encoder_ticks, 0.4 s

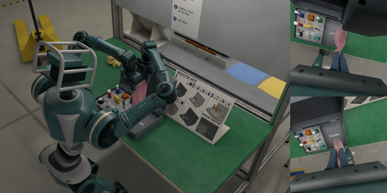R joints 115 25 -92 83 -65 102 64, 465 -95 1147, -6 2 -100, -7 -100 -1, 10. L joints 126 1 -92 89 -63 88 -96, 365 -88 1146, 16 0 -99, -6 -100 -1, 3. Torso joints 391. Base. Camera -486 -901 2094, 58 49 -65, 66 -75 1
3355,2331,1005,2988,1309,3213,2779,10,3478,2054,996,3063,1326,3052,959,3,391,0,0,2048

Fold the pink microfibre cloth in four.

3336,2375,995,3037,1291,3191,2782,7,3458,2022,983,3058,1305,3024,976,4,391,0,0,2048
